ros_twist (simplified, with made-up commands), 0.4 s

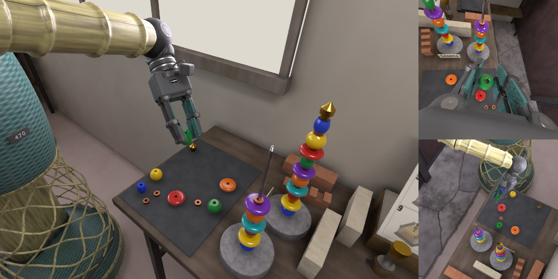R 713 65 286, 52 -40 -76, -60 -80 1, 30. Camera 895 -329 605, -24 75 -61, 94 33 3

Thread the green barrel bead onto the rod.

twist: {linear: {x: 0.160, y: -0.063, z: 0.152}, angular: {x: -0.02, y: 0.01, z: 0.24}}
gripper: {position: 0.024}
